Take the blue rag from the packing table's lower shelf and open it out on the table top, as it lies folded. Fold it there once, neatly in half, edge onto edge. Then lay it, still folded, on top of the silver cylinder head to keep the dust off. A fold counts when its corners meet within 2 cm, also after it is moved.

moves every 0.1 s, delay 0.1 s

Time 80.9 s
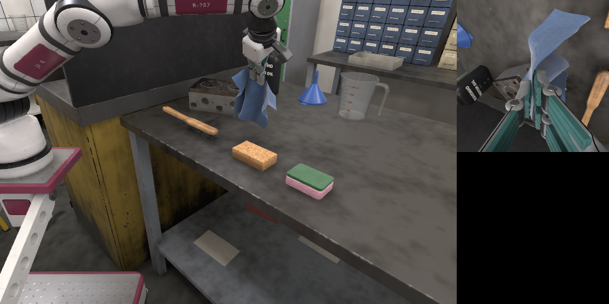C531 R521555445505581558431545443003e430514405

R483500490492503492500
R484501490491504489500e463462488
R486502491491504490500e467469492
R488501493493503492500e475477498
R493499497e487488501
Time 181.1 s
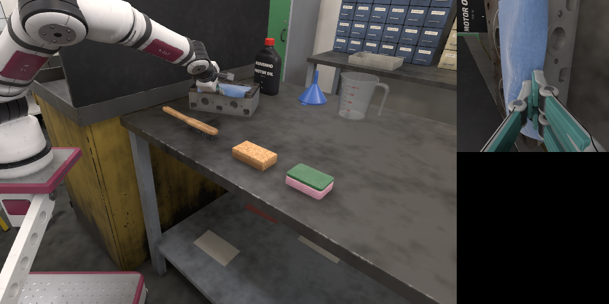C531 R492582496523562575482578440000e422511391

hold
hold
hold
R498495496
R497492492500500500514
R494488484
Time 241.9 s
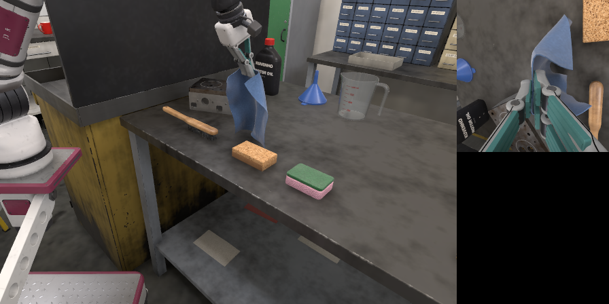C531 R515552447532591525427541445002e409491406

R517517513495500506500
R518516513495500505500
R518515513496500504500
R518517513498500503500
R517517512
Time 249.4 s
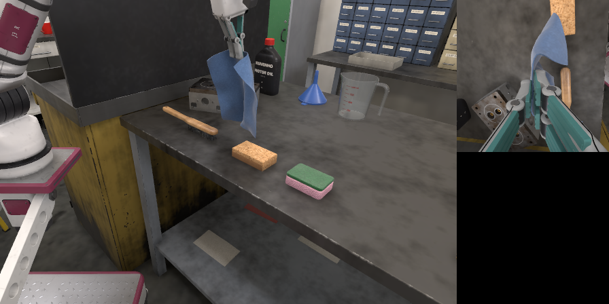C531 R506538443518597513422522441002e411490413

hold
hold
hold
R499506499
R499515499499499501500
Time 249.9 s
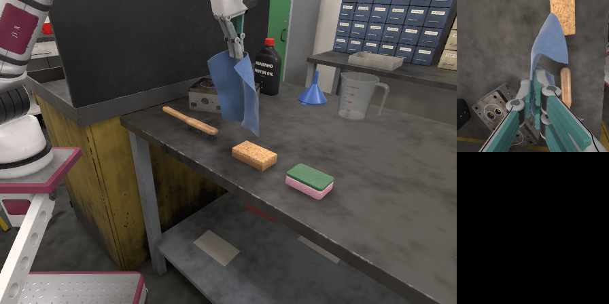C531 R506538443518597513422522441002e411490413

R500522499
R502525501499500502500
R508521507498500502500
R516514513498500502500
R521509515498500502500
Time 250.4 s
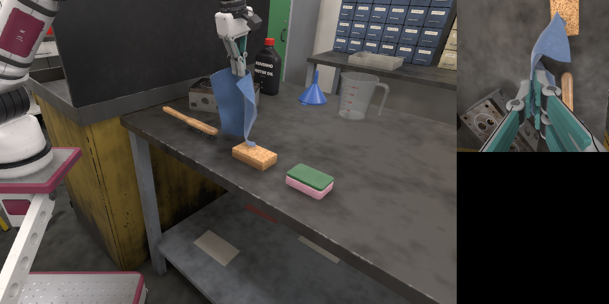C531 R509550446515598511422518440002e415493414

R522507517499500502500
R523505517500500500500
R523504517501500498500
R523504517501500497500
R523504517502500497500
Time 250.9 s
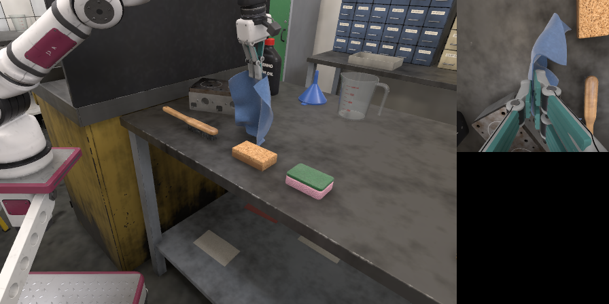C531 R522554455514598511422518440002e429507424

R523507516503500496500
R522510515504500494500
R521512514505500493500
R521513514506500492500
R520516513505501493500
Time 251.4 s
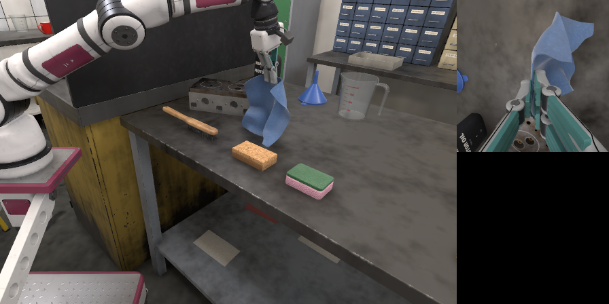C531 R535561464523596518424529441002e437520433

R519517512505501493500
R517519512504500494500
R516519510504500495500
R516521510504500495500
R515521509504500495500
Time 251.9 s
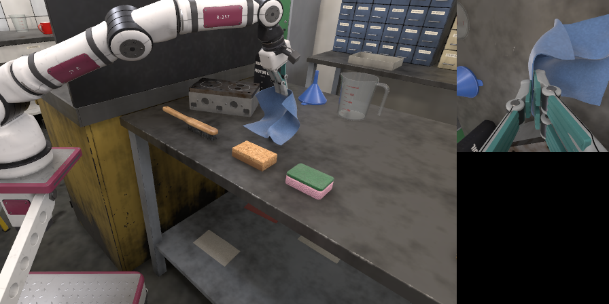C531 R545572471532591525428541444002e440527434

R513522509503500495500
R513523509503500496500
R513523508503500496500
R512523508503500496500
R510522507503500495500
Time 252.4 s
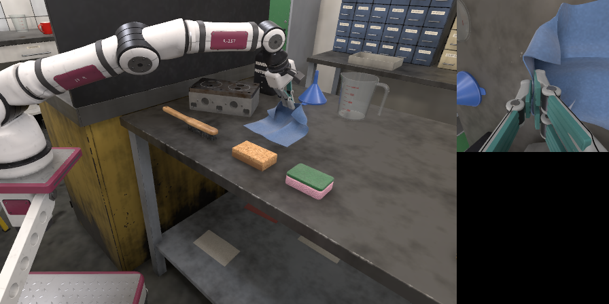C531 R553586477539587530431549447002e444536435

R509521506503500496500
R508516504503500497500
R505511503502500497500
R502504500
R500499499
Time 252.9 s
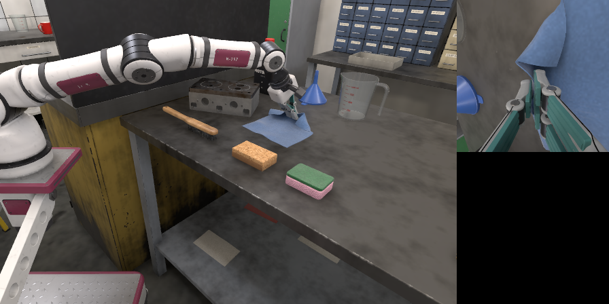C531 R557596480544583534434555449002e446542435

hold
hold
hold
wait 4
R499501500
R499503500501501500514
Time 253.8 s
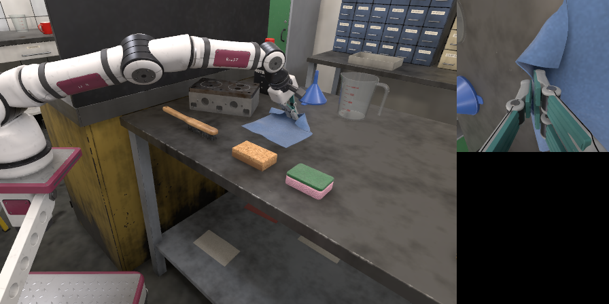C531 R557596480544583534434555449002e446542435

R500501501
R502496502501500499528
R505493504502500497500
R507492505504500495510
R508493506504500494500
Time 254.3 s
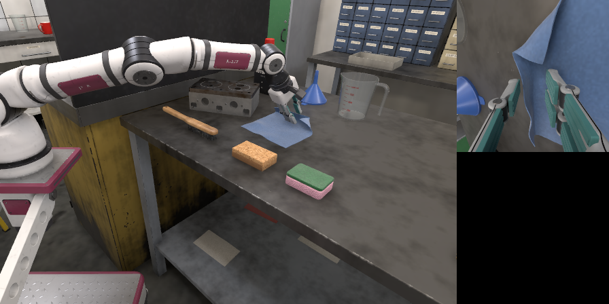C531 R558596481546582535435558451032e446543436

R509494506504500494500
R509495507504500495500
R509495506504500495500
R505492504503500496500
R501485501502500497500
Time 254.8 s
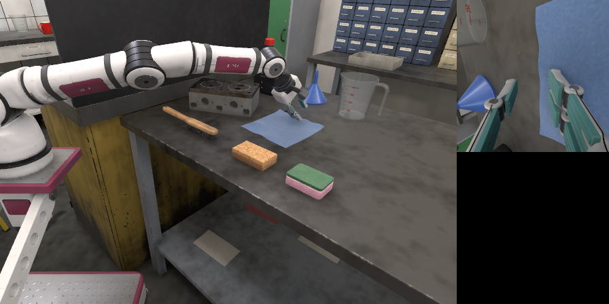C531 R564595485553574541441567455038e447546436

R496478497500500500500
R490473492498500503504e497486495
R483470486495500507500
R476471481493500510505
R471480479491500513500
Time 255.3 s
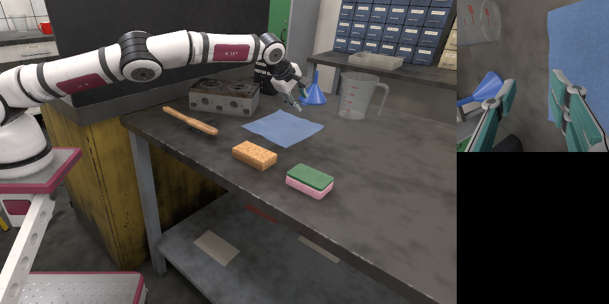C531 R560584482551577539439564454042e445539434

R469490476489500514504
R468495477489500515500
R468496475489500515504
R467496475489499515500
R466496475488500515503
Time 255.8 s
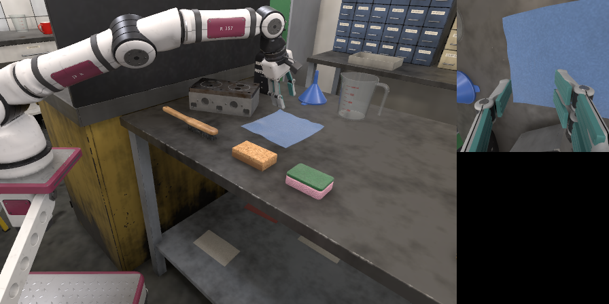C531 R545578470530593523426538444055e442531434

R467496475488500515500
R469496477490500514500
R474496481492500511500
R480497485493500508500
R488498492496500505500
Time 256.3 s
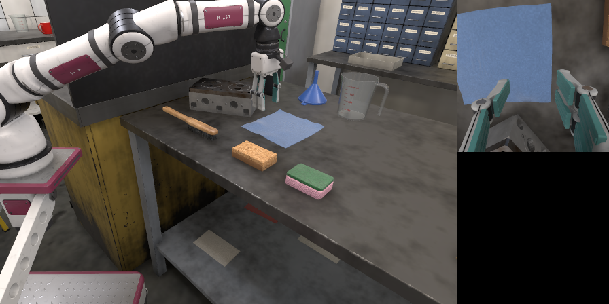C531 R529576458507600504421508440058e441528435

R495499497498500503503
hold
R499499500500500500500
hold
hold
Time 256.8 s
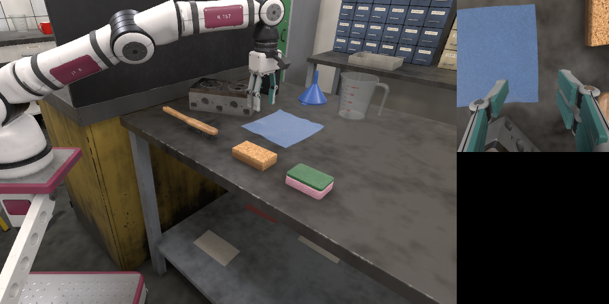C531 R527576456502600500420502440061e441529436

hold
R505502503502499498500
R511507508504499495507
R516512512506498493500
R520513514507498492507
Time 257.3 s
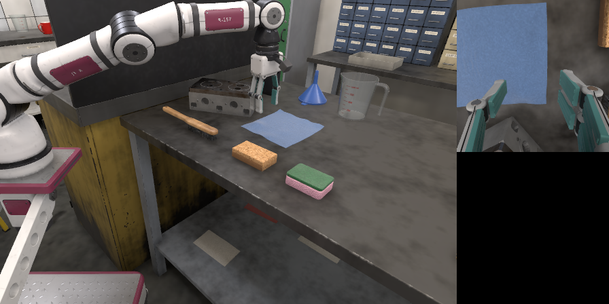C531 R530579459507600504421508439068e441530436

R522514516508498491500
R522514517508498491504
R521515514507498491500
R518518513506498492500
R512518508505499494500
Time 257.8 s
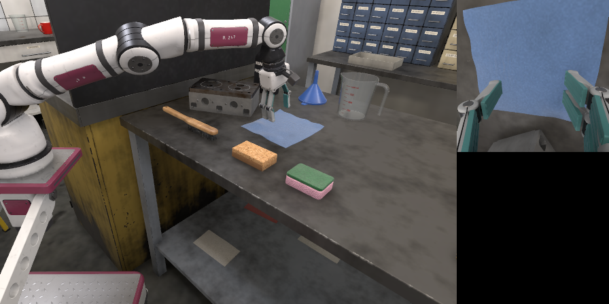C531 R542588467521596518427528438076e444536436

R505518504
R501512501
R500507499
hold
R499499499
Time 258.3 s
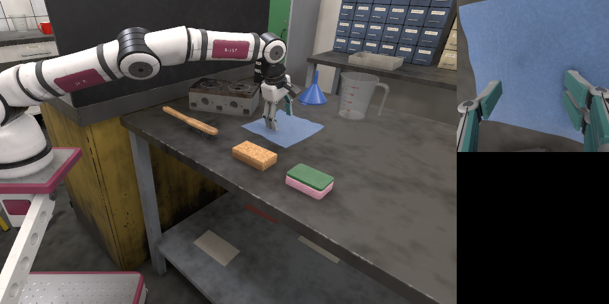C531 R544596469524595521428532439076e445538434

hold
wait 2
R499500500
R500501500
R500502500
R500502500
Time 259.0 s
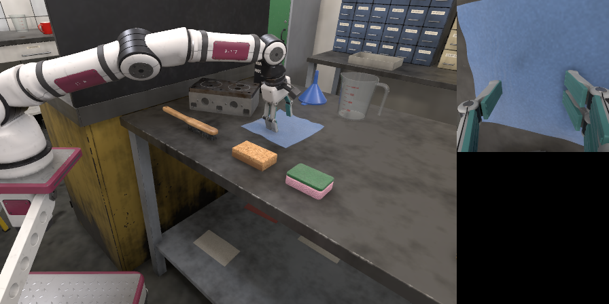C531 R545597469524595521428533439076e445539434

R500503500
hold
R496503498499500501500
R493504496497500503500
R489505494496500504500
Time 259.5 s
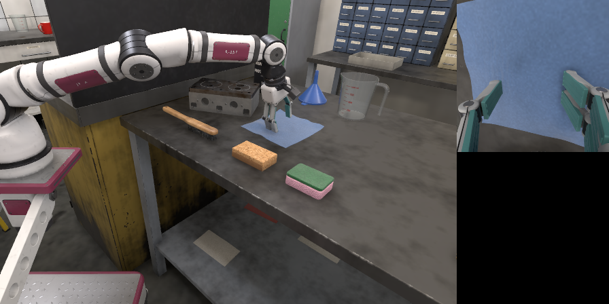C531 R544598469523595520427530438075e445539434

R487505494495500505500
R485505492495500506500
R484505493494500507500
R483505491494500507500
R483504492494500507500
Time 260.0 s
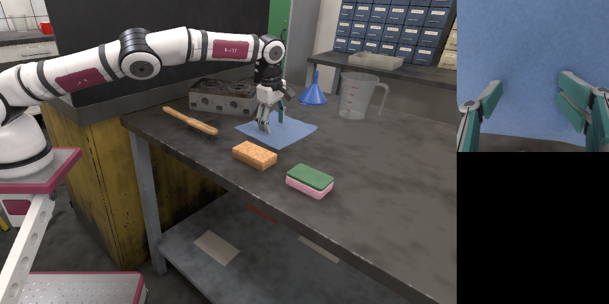C531 R537600466512599510425516436074e445539436

R484504491495500507500
R485504493495500506500
R487503493495500505500
R489502495497500504500
R492502496498500503497
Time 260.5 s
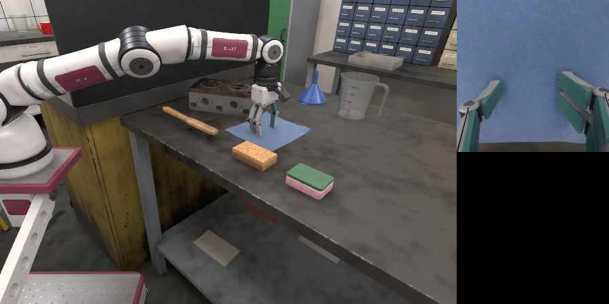C531 R530601462502600501424503435075e444538437

hold
hold
hold
hold
R498499499
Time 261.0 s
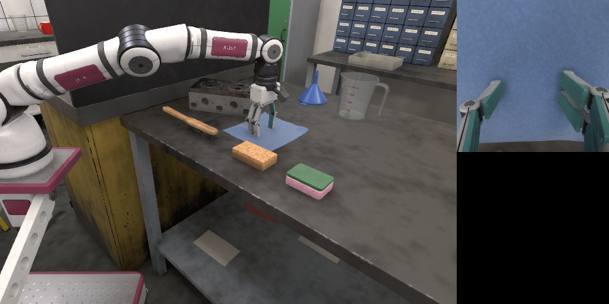C531 R529601461501600500424501435073e444537437

R499495500500499501500
R502494502501498499500
R504495504502497498500
R503499502
R500502501
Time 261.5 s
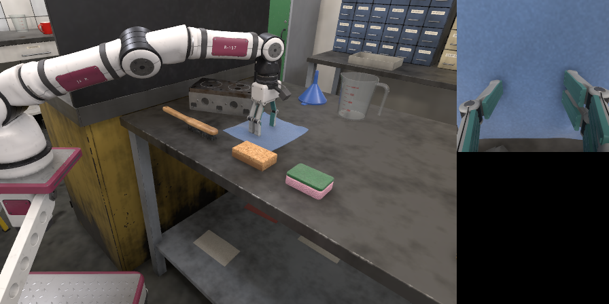C531 R530600463502600502426503433074e444539438

R499502500
hold
R499502499
hold
hold
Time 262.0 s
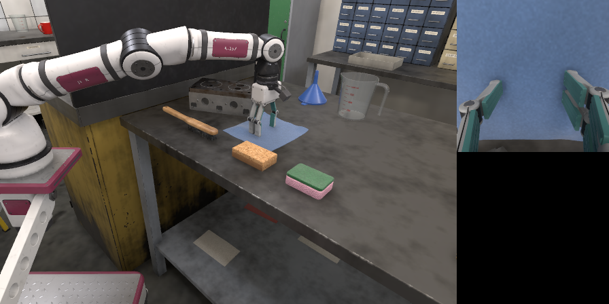C531 R530600463502600502426502433074e445540439

hold
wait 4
R500502500
hold
hold
R498502499500500500500
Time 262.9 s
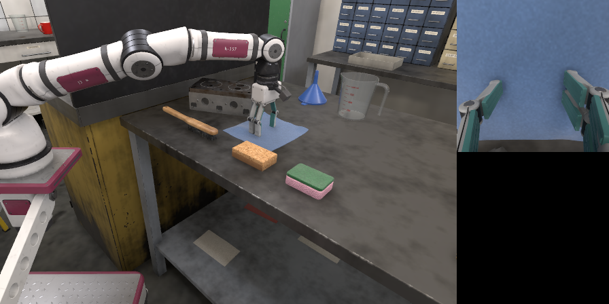C531 R530600463501600502426502433075e445540439

R497502499
R495502498499500501500
R495502498
hold
hold
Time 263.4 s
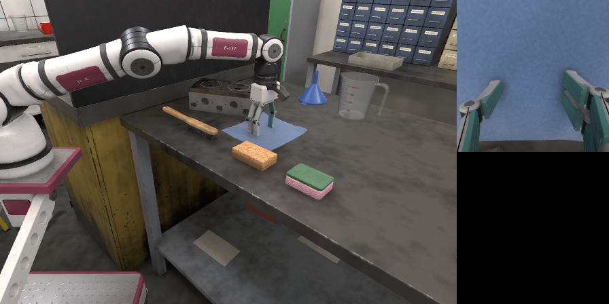C531 R529601462500600500426500433074e444539439

hold
R499502499
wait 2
R499502499500500500490
R499502499500500500490
R499502499501500500490
R499503499501500500495
